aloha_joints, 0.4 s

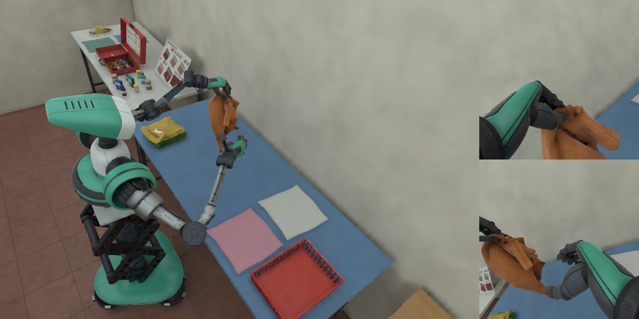R joints 48 58 -33 113 71 -39 74, 558 -124 403, 21 89 -42, 98 -19 8, 62, tips 15 8 125, 21 86 126, 4 86 125, -12 86 122, -28 88 109. L joints 80 18 -35 89 31 -80 26, 641 65 520, 48 -12 -87, -84 22 -49, 2, tips 16 -35 125, 22 -53 127, 3 -52 127, -12 -48 122, -28 -49 109. Torso joints 305. Base. Camera -109 -1048 1395, 44 56 -70, 83 -56 7
[1.390, 0.311, -0.615, 1.554, 0.545, -1.400, 0.446, 0.03, 0.016, -0.035, 0.125, 0.022, -0.053, 0.127, 0.003, -0.052, 0.127, -0.012, -0.048, 0.122, -0.028, -0.049, 0.109, 0.836, 1.008, -0.572, 1.976, 1.234, -0.686, 1.293, 0.65, 0.015, 0.008, 0.125, 0.021, 0.086, 0.126, 0.004, 0.086, 0.125, -0.012, 0.086, 0.122, -0.028, 0.088, 0.109, 0.305, 0.000, 0.000, 0.000]

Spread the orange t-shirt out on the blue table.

[1.390, 0.311, -0.615, 1.554, 0.545, -1.400, 0.446, 0.00, 0.021, -0.078, 0.102, 0.018, -0.027, 0.114, 0.005, -0.039, 0.119, -0.012, -0.047, 0.121, -0.028, -0.050, 0.109, 0.715, 0.903, -0.533, 2.015, 0.934, -0.587, 1.588, 0.65, 0.015, 0.008, 0.125, 0.021, 0.086, 0.126, 0.004, 0.086, 0.125, -0.012, 0.086, 0.122, -0.027, 0.089, 0.109, 0.305, 0.000, 0.000, 0.000]
